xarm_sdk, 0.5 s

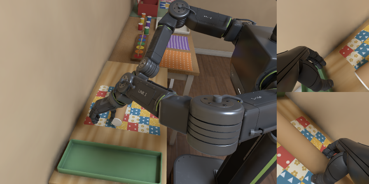R 564 -23 47, 0 -1 -100, 100 2 0, 40, tips 12 9 104, 17 62 105, 3 62 105, -11 61 102, -23 59 92. L 601 174 113, 0 0 -100, -100 0 0, 36, tips 13 -15 105, 18 -64 105, 3 -64 105, -10 -64 102, -23 -66 92. Base. Camera 444 664 661, 6 -77 -63, -99 -14 7
right.set_servo_cartesian([564.5, -22.7, 47.3, -179.8, 0.7, 91.4])
right.set_gripper_position(422)
right.move_thumb(12.4, 9.4, 104.5)
right.move_index(17.0, 62.2, 105.2)
right.move_middle(3.0, 61.8, 105.4)
right.move_ring(-10.8, 61.4, 101.9)
right.move_little(-23.2, 59.3, 91.7)
left.set_servo_cartesian([601.2, 174.0, 113.5, -179.9, 0.1, -90.0])
left.set_gripper_position(376)
left.move_thumb(12.7, -15.5, 104.5)
left.move_index(17.6, -63.8, 105.4)
left.move_middle(3.4, -63.7, 105.1)
left.move_ring(-10.4, -64.1, 102.2)
left.move_little(-23.1, -65.7, 91.9)
base.move(0.0, 0.0, 0.0)

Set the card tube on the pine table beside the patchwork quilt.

right.set_servo_cartesian([564.2, -18.2, 45.7, -180.0, 0.1, 92.7])
right.set_gripper_position(268)
right.move_thumb(11.4, 25.4, 102.5)
right.move_index(17.6, 53.6, 103.2)
right.move_middle(3.4, 57.9, 104.6)
right.move_ring(-10.5, 60.4, 101.5)
right.move_little(-22.8, 58.5, 91.6)
left.set_servo_cartesian([601.5, 173.8, 113.6, -179.8, 0.1, -90.0])
left.set_gripper_position(380)
left.move_thumb(12.8, -15.1, 104.6)
left.move_index(17.6, -64.0, 105.5)
left.move_middle(3.4, -63.5, 105.2)
left.move_ring(-10.5, -63.9, 102.2)
left.move_little(-23.2, -65.9, 91.9)
base.move(-0.1, -0.1, 0.0)
